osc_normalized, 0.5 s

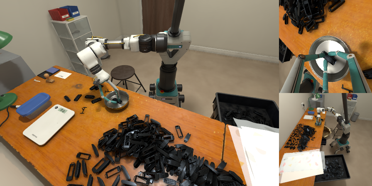R 569 -348 775, 18 43 -88, -35 -81 -47, 16, tips 0 -8 198, 15 9 199, -15 9 199. Base. Camera 1072 -126 1331, -71 -12 -69, -10 99 -7

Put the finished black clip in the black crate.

[0.002, 0.000, 0.316, 0.002, -0.004, -0.166, 0.99, 0.000, 0.000, 0.000, 0.000, 0.000, 0.000, 0.000, 0.000, 0.000, 0.000, 0.000, 0.000]
